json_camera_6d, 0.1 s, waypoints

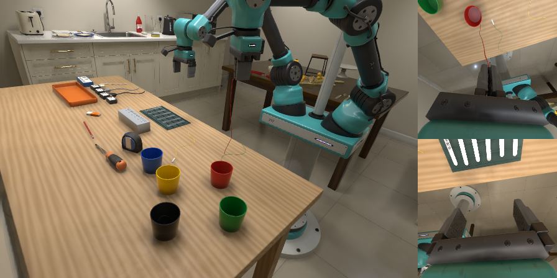R -120 -320 1117, -9 87 49, -70 -40 58, 94. L 91 -178 646, -2 84 55, -21 -54 82, 5. Camera 489, 9 -87 -49
{"right": {"position": [-0.120, -0.320, 1.117], "rotation": [-0.704, 0.295, -0.646, -0.705, -0.402, 0.584], "gripper": 0.094}, "left": {"position": [0.091, -0.178, 0.646], "rotation": [-0.976, 0.098, -0.192, -0.215, -0.538, 0.815], "gripper": 0.005}}

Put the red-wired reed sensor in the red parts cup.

{"right": {"position": [-0.120, -0.320, 1.117], "rotation": [-0.704, 0.295, -0.646, -0.705, -0.402, 0.584], "gripper": 0.094}, "left": {"position": [0.095, -0.153, 0.604], "rotation": [-0.976, 0.100, -0.192, -0.216, -0.536, 0.816], "gripper": 0.000}}
